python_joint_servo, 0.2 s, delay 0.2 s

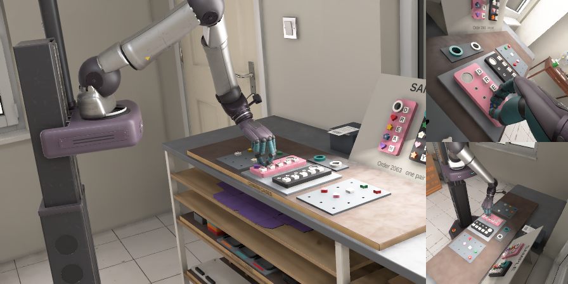R joints 15 63 39 108 78 -64 -33, 512 38 58, 0 0 -100, 58 -81 0, 11, tips 15 32 125, 24 58 125, 6 59 126, -10 43 56, -22 42 51. Torso joints 831. Base. Camera 145 -1604 639, 12 95 -29, 98 -16 -10
arm.servo_j([0.255, 1.098, 0.686, 1.891, 1.356, -1.124, -0.582])
arm.gripper.move(0.011)
arm.move_thumb(0.015, 0.032, 0.125)
arm.move_index(0.024, 0.058, 0.125)
arm.move_middle(0.006, 0.059, 0.126)
arm.move_ring(-0.010, 0.043, 0.056)
arm.move_little(-0.022, 0.042, 0.051)
torso.move(0.831)
base.move(0.000, 0.000, 0.000)

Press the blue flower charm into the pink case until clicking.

arm.servo_j([0.255, 1.098, 0.685, 1.891, 1.356, -1.124, -0.581])
arm.gripper.move(0.024)
arm.move_thumb(0.015, 0.026, 0.124)
arm.move_index(0.024, 0.065, 0.125)
arm.move_middle(0.006, 0.066, 0.125)
arm.move_ring(-0.010, 0.041, 0.060)
arm.move_little(-0.021, 0.040, 0.053)
